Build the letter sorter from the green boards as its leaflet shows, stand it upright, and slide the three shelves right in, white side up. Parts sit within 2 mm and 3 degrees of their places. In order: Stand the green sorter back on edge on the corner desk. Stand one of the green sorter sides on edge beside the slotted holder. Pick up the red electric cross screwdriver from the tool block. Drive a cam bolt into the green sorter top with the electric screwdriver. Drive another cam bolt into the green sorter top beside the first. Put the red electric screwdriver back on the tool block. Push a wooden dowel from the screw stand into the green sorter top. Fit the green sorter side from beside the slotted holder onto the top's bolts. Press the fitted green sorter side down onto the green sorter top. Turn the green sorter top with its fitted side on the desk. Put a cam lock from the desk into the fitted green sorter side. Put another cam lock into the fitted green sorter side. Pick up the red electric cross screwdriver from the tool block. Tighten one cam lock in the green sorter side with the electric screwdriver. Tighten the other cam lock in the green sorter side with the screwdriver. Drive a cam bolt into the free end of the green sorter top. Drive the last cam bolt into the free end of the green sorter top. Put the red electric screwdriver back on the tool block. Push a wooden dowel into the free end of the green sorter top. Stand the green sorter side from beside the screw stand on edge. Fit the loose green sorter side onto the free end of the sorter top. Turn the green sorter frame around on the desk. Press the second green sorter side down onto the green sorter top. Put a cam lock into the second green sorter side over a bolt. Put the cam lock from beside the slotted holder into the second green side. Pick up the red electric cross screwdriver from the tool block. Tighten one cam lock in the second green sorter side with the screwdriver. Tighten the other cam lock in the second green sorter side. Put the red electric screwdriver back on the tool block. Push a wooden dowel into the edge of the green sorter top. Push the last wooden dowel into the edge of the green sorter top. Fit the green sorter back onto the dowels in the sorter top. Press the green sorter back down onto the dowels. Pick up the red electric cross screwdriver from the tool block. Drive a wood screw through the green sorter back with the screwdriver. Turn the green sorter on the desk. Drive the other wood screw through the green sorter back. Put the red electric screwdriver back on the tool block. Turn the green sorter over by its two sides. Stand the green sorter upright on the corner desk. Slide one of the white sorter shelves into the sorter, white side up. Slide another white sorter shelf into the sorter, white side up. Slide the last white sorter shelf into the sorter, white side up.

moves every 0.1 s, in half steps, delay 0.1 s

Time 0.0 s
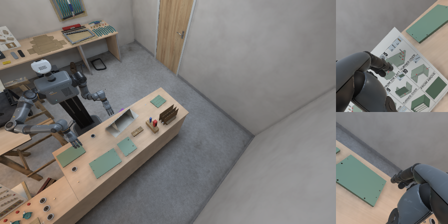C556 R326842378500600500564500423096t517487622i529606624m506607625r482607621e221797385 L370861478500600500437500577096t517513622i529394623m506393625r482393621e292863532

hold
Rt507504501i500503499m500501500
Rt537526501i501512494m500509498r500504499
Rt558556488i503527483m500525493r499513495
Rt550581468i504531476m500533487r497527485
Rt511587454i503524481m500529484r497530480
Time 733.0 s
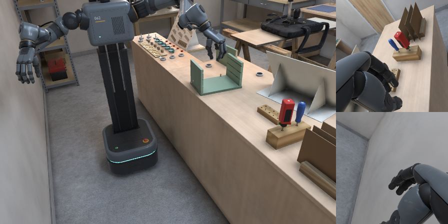C532 R335620528501599487505487401067t517505624i527588625m506588624r484589621e287617625 L547619553500600499411500546018t516470624i525436625m506436624r487460567e513564656

B493500500
B498500503
B501500512
B501500524
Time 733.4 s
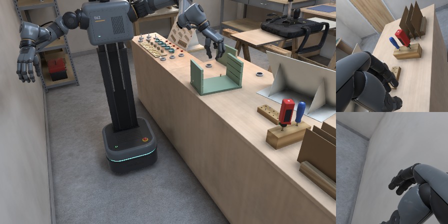C532 R336620528501599487506487401067t517505624i527588625m506588624r484589621e287617625 L547619556500600500411500545018t516470624i525436625m506436624r487460567e513564658

R504498501 L505500503500498500500 B500500536
B500500545
R505498503 L503500505 B500500553
B500500560
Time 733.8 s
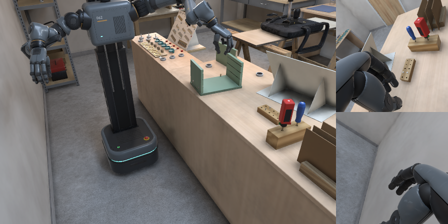C532 R355620523502599487516487402067t517505624i527588625m506588624r484589621e294617616 L562619574500600500406500535018t516470624i525436625m506436624r487460567e516564669

L500500502 B500500566
R500498500 B500500571
R502498501 B500500576
B500500578
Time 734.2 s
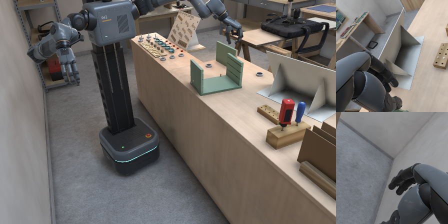C532 R396620519505599488539487409067t517505624i527588625m506588624r484589621e317617594 L585619617500600500401500512018t516470624i525436625m506436624r487460567e518564702

L500500502 B500500580
B500500580
B500500577
B500500573
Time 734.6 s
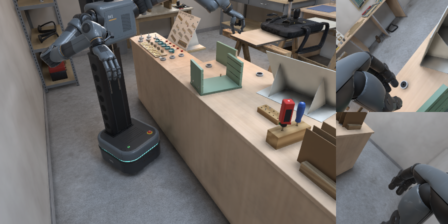C532 R433620524508599490557487419067t517505624i527588625m506588624r484589621e336617581 L597619659500600500400500491018t516470624i525436625m506436624r487460567e515564724

B500500567
B500500560
R498500499 B500500553
L499498496 B500500545
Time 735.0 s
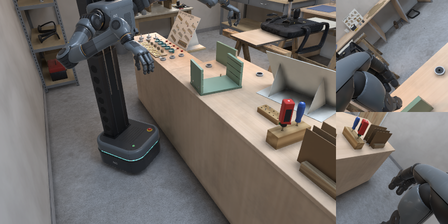C532 R469620537510599491573487433067t517505624i527588625m506588624r484589621e366617571 L600619705500600500405500469018t516470624i525436625m506436624r487460567e503564754

R498500499 B500500535
R498500499 B500500524
R497500497 L499500496 B500500513
R495500497 L499500494
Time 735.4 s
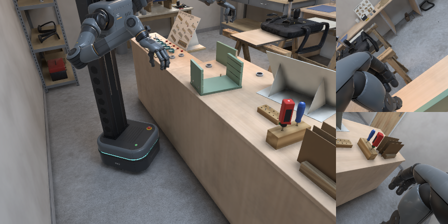C532 R481620543510599492579487440067t517505624i527588625m506588624r484589621e376617569 L598619722500600500408500462018t516470624i525436625m506436624r487460567e498564762

hold
L500498498
hold
hold
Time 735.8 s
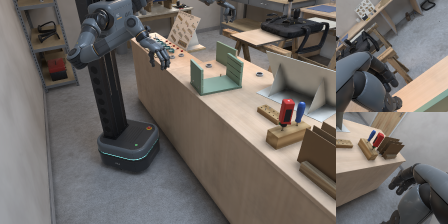C532 R481620543510599492579487439067t517505624i527588625m506588624r484589621e375617570 L598619721500600500408500462018t516470624i525436625m506436624r487460567e498564762

hold
Lt500503500i500496501m500499501
Lt500514502i501483503m500490503r500501509
Lt500529501i503473502m500475503r500492534
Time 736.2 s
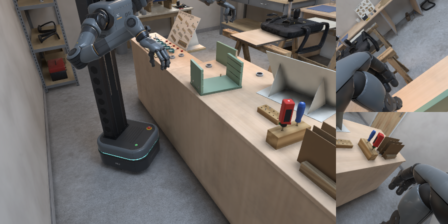C532 R481620543510599492578487439067t517505624i527588625m506588624r484589621e375617570 L598619721500600500408500462021t516472624i525433626m506435625r487460567e498564762

Lt500536498i503466498m500466501r498467551
Lt501529496i503475496m500474499r495440542
Lm500481496r496446520
Lm500490497r497465502
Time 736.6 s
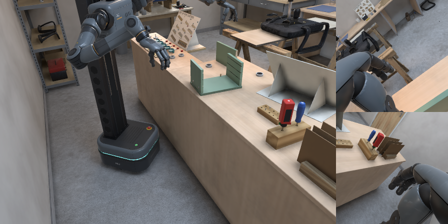C532 R481620543510599492578487439067t517505624i527588625m506588624r484589621e375617570 L598619721500600500408500462094t517509623i529397624m506401627r484417623e498564762

Lr499485498
Lt500499500i500501500m500501500r500497498
L499514502t500494501i499506501m500508500r501507499
L499532504t500488501i499511501m500512500r501511500
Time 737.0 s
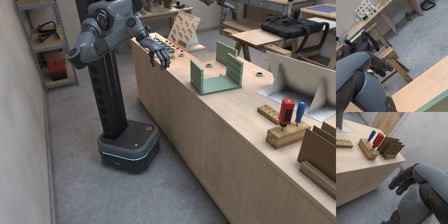C532 R481620543510599492578487439067t517505624i527588625m506588624r484589621e375617570 L598620721500600500408500462096t517510623i529397624m506396625r482398621e498564762

L498554509t499485501i499514501m500512500r501512500
L499576513500498500500t499486500i499512500m500512500r501512500
L498592515t500487500i499511500m500512500r501511500
L498600515500498500500t500493500i499510500m500511500r501510500e506532500
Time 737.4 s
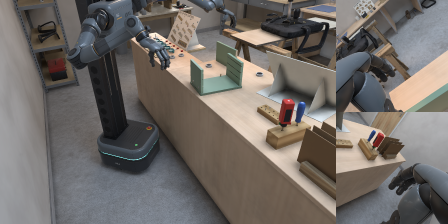C532 R481620543510599492578487439067t517505624i527588625m506588624r484589621e375617570 L598636723500600500408500461063t517493623i527413625m506412624r484414621e499570763

L498594515t500494500i500505500m500505500r500505500e507528496
L498584515500498500500t500499500i500499500m500499500r500503500
L496562509t500495500i500501500m500501500
L498542507t500501500i500501500m500501500
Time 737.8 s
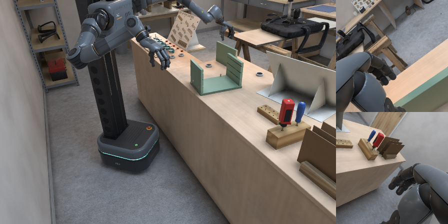C532 R481620543510599492578487439067t517505624i527588625m506588624r484589621e375617570 L597653726500600500408500460055t517488623i527417625m506417625r484419621e501575762

L499520504t500497500i500503500m500502500
Lt500500501i500501500
L500500500t500497500i500501500
Lt500501500m500502500
Lt500499500i500502500r500502500
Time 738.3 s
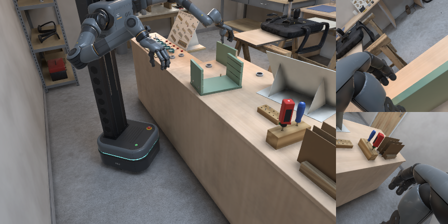C532 R481620543510599492578487439067t517505624i527588625m506588624r484589621e375617570 L597657727500600500409500460050t517485624i527420625m506419625r484419621e501577762

L501512504t500496500i500505500m500505500r500505500
L502528508500502500500m500505500
L504542507t500495500i499505500m500505500r500505500
L503548503t500496500i500505500m500505500r500504500
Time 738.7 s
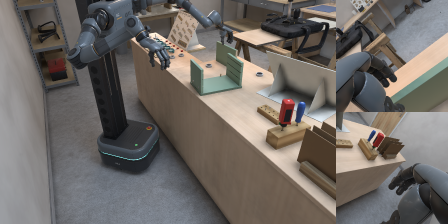C532 R480620543510599492578487439067t517505624i527588625m506588624r484589621e375617570 L598661728500600500408500460042t517482624i526424625m506424625r485424621e501579762

L500554502t500493499i500505499m500502500
L500554500t500500499i500502500m500501500e506524484
L500554500t500495499i500503499m500502499r500501500
L498554500t500501500i500499500m500501500
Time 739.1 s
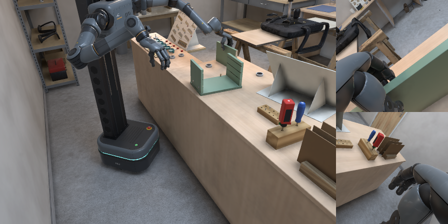C532 R481620543510599492578487439067t517505624i527588625m506588624r484589621e375617570 L598674728500600500408500460033t517478623i526429624m506427624r485427621e503586758

L498546500
L500534502t500502501
L500520500
hold
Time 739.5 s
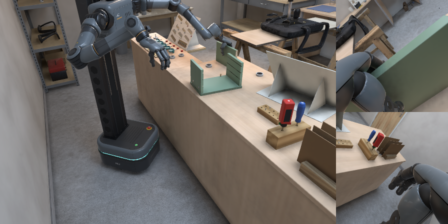C532 R481620543510599492578487439067t517505624i527588625m506588624r484589621e375617570 L598682728500600500408500460034t517478624i526428624m506428625r485428621e503592756

hold
R502502510t500501500i500498500m500498500r500499500 Lt500498500i500501500m500502500r500502500
R505506521500498500500t500507500i499492500m500493500r501493500 Lt500494500i500504500m500505500r500505500
R511508534t500512500i499487500m500488500r501488500 Lm500505500r500505500
